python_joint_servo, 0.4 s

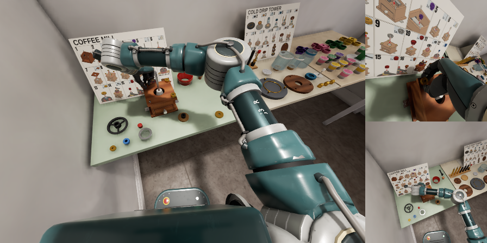R joints 95 -3 -95 73 60 -92 100, 605 144 118, 0 0 -100, 91 -41 0, 12, tips 5 33 123, 24 60 125, 5 61 125, -10 41 57, -22 41 51. Torso joints 566. Base. Camera 124 -6 514, 54 -4 -84, -7 -100 0
arm.servo_j([1.656, -0.045, -1.663, 1.272, 1.039, -1.614, 1.745])
arm.gripper.move(0.012)
arm.move_thumb(0.005, 0.033, 0.123)
arm.move_index(0.024, 0.060, 0.125)
arm.move_middle(0.005, 0.061, 0.125)
arm.move_ring(-0.010, 0.041, 0.057)
arm.move_little(-0.022, 0.041, 0.051)
torso.move(0.566)
base.move(0.000, 0.000, 0.000)

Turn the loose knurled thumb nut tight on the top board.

arm.servo_j([1.671, -0.047, -1.648, 1.264, 1.052, -1.625, 1.731])
arm.gripper.move(0.018)
arm.move_thumb(0.005, 0.029, 0.123)
arm.move_index(0.025, 0.063, 0.125)
arm.move_middle(0.005, 0.065, 0.124)
arm.move_ring(-0.009, 0.041, 0.057)
arm.move_little(-0.021, 0.040, 0.052)
